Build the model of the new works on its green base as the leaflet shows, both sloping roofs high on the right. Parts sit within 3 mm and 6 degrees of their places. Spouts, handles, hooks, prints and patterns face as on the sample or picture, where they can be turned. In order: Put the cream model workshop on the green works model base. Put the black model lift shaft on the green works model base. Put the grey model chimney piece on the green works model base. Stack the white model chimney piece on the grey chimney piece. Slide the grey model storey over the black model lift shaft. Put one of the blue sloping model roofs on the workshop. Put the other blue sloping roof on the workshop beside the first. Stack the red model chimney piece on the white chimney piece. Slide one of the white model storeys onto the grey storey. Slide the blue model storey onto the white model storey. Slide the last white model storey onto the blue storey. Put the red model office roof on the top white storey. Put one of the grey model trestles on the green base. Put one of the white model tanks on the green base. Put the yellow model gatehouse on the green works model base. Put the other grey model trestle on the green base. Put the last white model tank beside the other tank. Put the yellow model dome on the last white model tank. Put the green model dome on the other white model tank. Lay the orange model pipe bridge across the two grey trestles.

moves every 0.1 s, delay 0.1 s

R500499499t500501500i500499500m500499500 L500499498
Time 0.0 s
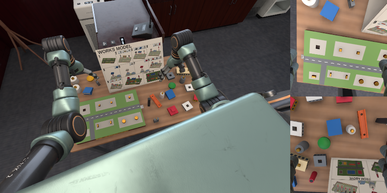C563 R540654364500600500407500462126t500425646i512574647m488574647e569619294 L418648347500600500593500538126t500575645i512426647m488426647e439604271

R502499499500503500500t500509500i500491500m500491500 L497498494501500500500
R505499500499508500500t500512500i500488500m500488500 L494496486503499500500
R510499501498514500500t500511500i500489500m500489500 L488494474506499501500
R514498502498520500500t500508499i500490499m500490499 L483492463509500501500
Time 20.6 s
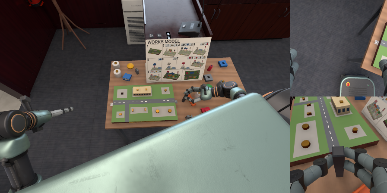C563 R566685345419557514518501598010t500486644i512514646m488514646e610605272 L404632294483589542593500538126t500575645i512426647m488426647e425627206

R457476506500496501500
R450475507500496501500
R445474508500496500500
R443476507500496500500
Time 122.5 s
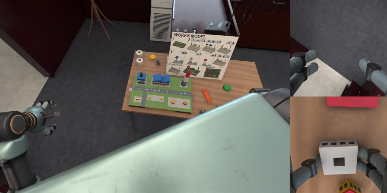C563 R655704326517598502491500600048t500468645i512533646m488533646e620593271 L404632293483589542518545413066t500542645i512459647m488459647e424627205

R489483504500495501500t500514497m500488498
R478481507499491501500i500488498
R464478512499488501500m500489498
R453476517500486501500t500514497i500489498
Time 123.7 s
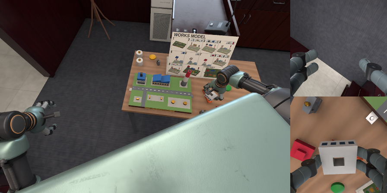C563 R602682347513599509441501580049t500467645i512533647m488533646e620591274 L404632293483589542518545413066t500542645i512459647m488459647e424627205

R440490522501485500500m500490498
R441491521501486500500
R442491521501486500500
R440492521501486500500
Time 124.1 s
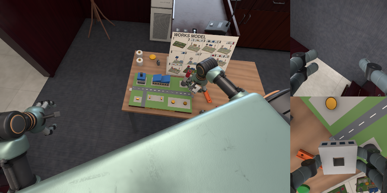C563 R580678356512599512426501567049t500467645i512533647m488533646e601612277 L404632293483589542518545413066t500542645i512459647m488459647e424627205

R440493521501487499500
R440493521501487500500
R440493520501487500500
R442494519501488500500
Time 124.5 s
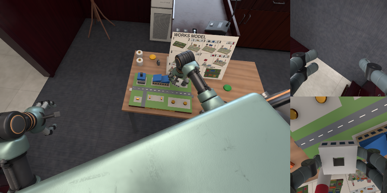C563 R550675367509599515412500548049t500467645i512533647m488533646e573623284 L404632293483589542518545413066t500542645i512459647m488459647e424627205

R440494520501489500500
R441495519501489500500
R440495519501489500500
R442496518501490500500
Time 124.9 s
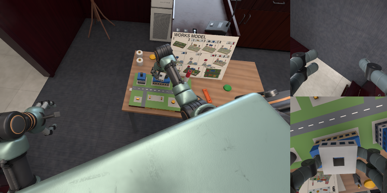C563 R523673376506598517405501532049t500467645i512533647m488533646e548622292 L404632293483589542518545413066t500542645i512459647m488459647e424627205

R449496515500491501500
R457498512500492501500
R471500508501493501500
R483501504500495501500
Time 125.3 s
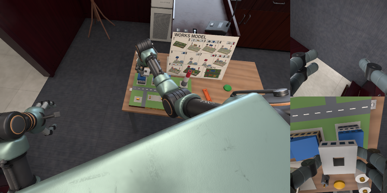C563 R501672383504598517402501518049t500467645i512533647m488533646e531613301 L404632293483589542518545413066t500542645i512459647m488459647e425627204

R494500501
R499499500501499500500
hold
R501499499500500501500
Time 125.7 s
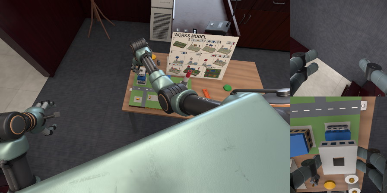C563 R496672385503598518401500513049t500467645i512533647m488533646e528611302 L404632293483589542518545413066t500542645i512459647m488459647e424626204

hold
R501499499500500500500
hold
hold
R502502499499500500500
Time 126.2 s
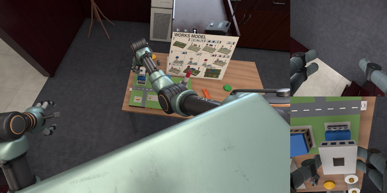C563 R496673385502598518401500513049t500467645i512533647m488533646e528611302 L404632293483589542518545413066t500542645i512459647m488459647e424626204

R502506500
R502507501
R501508500
R501511499
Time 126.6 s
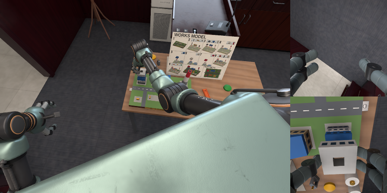C563 R496675385502599517401500513049t500467645i512533647m488533646e529610303 L404632293483589542518545413066t500542645i512459647m488459647e424626204

R501515499
R501514499
R501509499
R501504499
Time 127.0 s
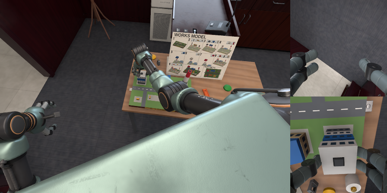C563 R496681385502599517401500513049t500467645i512533647m488533646e529610304 L404632293483589542518545413066t500542645i512459647m488459647e424626204

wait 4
R501499499
R502500499
hold
hold
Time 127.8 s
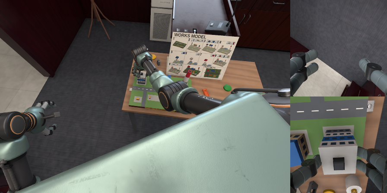C563 R496683385502599517401500513049t500467645i512533647m488533646e529609305 L404632293483589542518545413066t500542645i512459647m488459647e425627204

hold
R501499499t500507498i500495499m500495499
R501498499t500501500i500500501m500500501
Rt500499500i500502500m500502500
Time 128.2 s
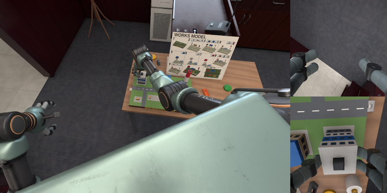C563 R496683385502599517401500513049t500467645i512533647m488533646e529610305 L404632293483589542518545413066t500542645i512459647m488459647e424627205

Rt500497500i500503500m500503500
Rt500496500i500503500m500503500
Rt500492500i500506500m500506500
Rt500494500m500505500
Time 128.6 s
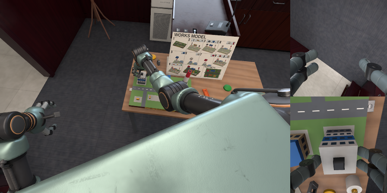C563 R496682385502599517401500513056t500463645i512537647m488537647e529610304 L404632293483589542518545413066t500542645i512459647m488459647e424626204

hold
R501497499
R501490499
R501484499
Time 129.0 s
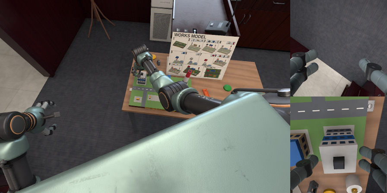C563 R496682385502599517401500513065t500458645i512541647m488541647e529610304 L404632293483589542518545413066t500542645i512459647m488459647e424626204

R504483498499501500500
R510485495t500498500i500502500m500502500
R523486491498500501500
R536485487498500501500t500498500m500502500
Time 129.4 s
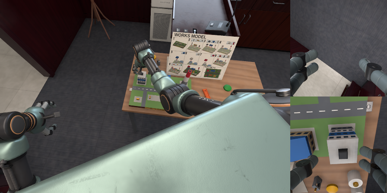C563 R500675384502599516401500514067t500458645i512542647m488541647e530611303 L404632293483589542518545413066t500542645i512459647m488459647e425626204

R548488483498500501500
R557491480497499501500
R559495479497499500500
R559499479497498500500
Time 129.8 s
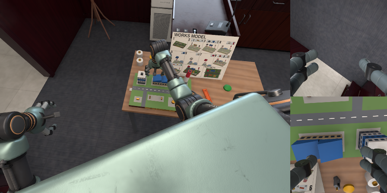C563 R521670376501599512401499513069t500456645i512542647m488543647e546620296 L404632293483589542518545413066t500542645i512459647m488459647e424626204

R558503479497497500500
R558506479497497499500
R557508478497498499500
R556510478498498500500
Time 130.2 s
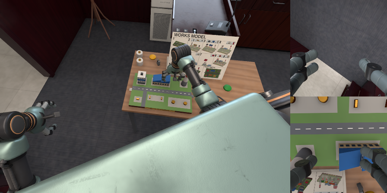C563 R543672368501600509400500510069t500456645i512543647m488543647e571622289 L404632293483589542518545413066t500542645i512459647m488459647e424626205

R557511478498497500500
R556512477498497500500
R555513477498497500500
R554513477498497500500
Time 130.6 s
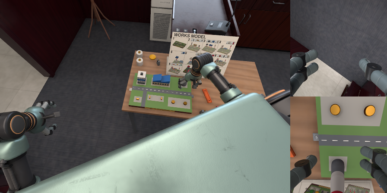C563 R571678357501600505400500505069t500456645i512543647m488543647e597613281 L404632293483589542518545413066t500542645i512459647m488459647e424626205

R555514475498498499500
R554514475498498500500
R554515474499498500500
R554515473499498500500
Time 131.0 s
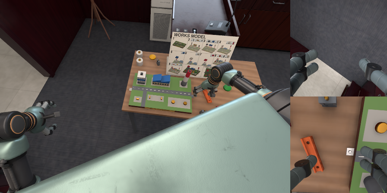C563 R596685347501600502400501501069t500456645i512543647m488543647e616598276 L404632293483589542518545413066t500542645i512459647m488459647e424627205

R552514473
R551514473499499500500
R547513474
R539511478
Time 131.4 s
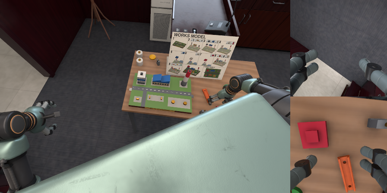C563 R616691336500600501400500499069t500456645i512543647m488543647e625584273 L404632293483589542518545413066t500542645i512459647m488459647e424627205

R527508484499500500500
R516506489
R507503494
hold
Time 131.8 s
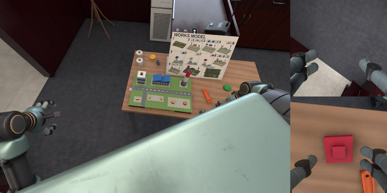C563 R629695329500600500400500499069t500456645i512543647m488543647e626582271 L404632293483589542518545413066t500542645i512459647m488459647e424627205

hold
hold
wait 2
R498498499
hold
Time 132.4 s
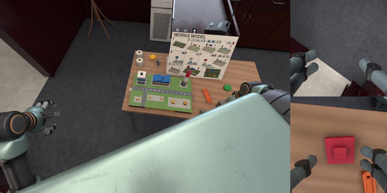C563 R629695329500600500400500499069t500456645i512543647m488543647e626582271 L404632293483589542518545413066t500542645i512459647m488459647e424627205

R499499499
hold
hold
R499508499t500504500i500496500m500496500
